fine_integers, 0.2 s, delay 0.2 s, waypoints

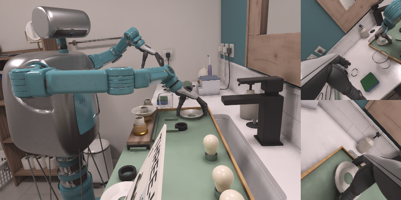R 623 54 31, 0 0 -100, 100 1 0, 96, tips 16 -12 122, 21 112 120, 4 113 122. L 428 333 227, 0 0 -100, -100 0 0, 96, tips 15 12 123, 21 -106 124, 4 -106 125. Base. Camera 567 -836 368, -14 95 -28, 99 11 -9
62312,5410,3096,22107,22293,-38,9600,1551,-1185,12236,2119,11228,12038,393,11284,12169,42804,33324,22657,22216,-22208,-4,9600,1518,1196,12310,2120,-10566,12424,408,-10620,12529,0,0,0

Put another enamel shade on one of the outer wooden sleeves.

62322,5417,3148,22125,22317,86,8577,1625,775,12727,2112,11251,12028,391,11214,12149,42787,33284,22698,22216,-22209,-3,9600,1519,1196,12310,2120,-10566,12424,408,-10620,12530,0,31,3
